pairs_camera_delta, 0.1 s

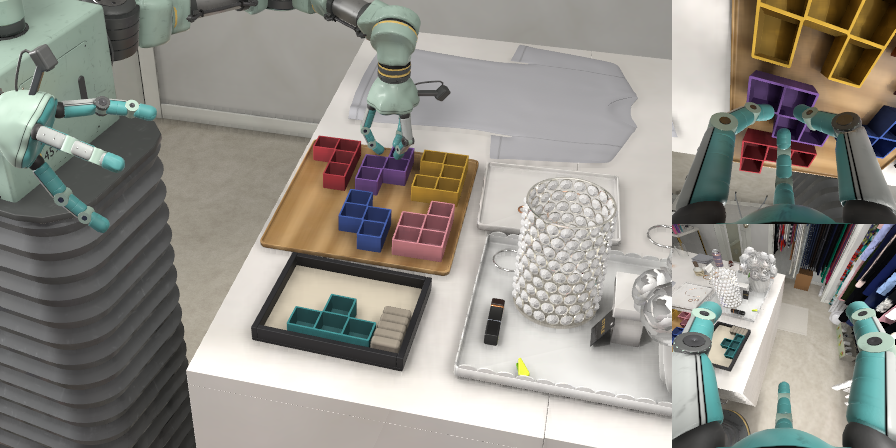R -249 -66 1131, 91 38 13, -26 81 -53, 142, tips 0 -82 147, 71 41 147, -71 41 147. L 105 -145 1867, 1 80 59, 50 51 -70, 27, tips 0 21 146, 19 -11 146, -19 -11 146. Base. Camera 1059, -1 -80 -59

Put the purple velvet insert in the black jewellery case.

R: position x=+0 y=+0 z=+0 rotation rx=+0.1 ry=+0.0 rz=+0.0 | L: position x=+0 y=+1 z=+1 grip=-1 thumb thumb_x=+0 thumb_y=+0 thumb_z=+0 index index_x=+0 index_y=+0 index_z=+0 middle middle_x=+0 middle_y=+0 middle_z=+0 | base forward=+0 left=+0 turn_left=+0.0
